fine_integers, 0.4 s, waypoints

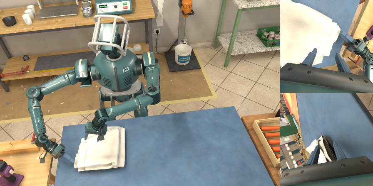R 530 -316 52, 40 68 -61, -30 -53 -79, 44. L 467 -171 168, 0 -42 -91, 1 -91 42, 60. Base. Camera 1245 93 1289, -70 3 -72, 10 99 -6
53027,-31571,5180,-21680,5720,-2980,4430,46742,-17141,16830,27051,153,-37,6040,0,0,0

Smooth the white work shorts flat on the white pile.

50600,-30481,4532,-21683,5727,-2971,5434,46747,-17143,16828,27051,153,-36,6040,-5,17,0
